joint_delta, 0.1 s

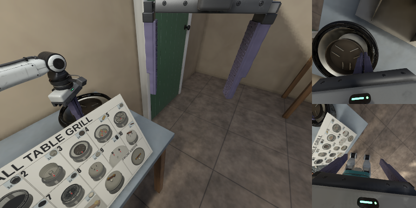R joints 138 16 -99 86 -44 98 -110, 371 -35 418, 0 0 -100, 0 -100 0, 128. L joints 90 52 -93 72 91 -88 -67, 542 395 124, -1 0 -100, -100 -7 1, 3. Torso joints 333. Base. Camera 155 9 552, 77 8 -64, 10 -99 0

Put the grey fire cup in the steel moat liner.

R500501500501500500500500 L495505501509495509507497 B500500500
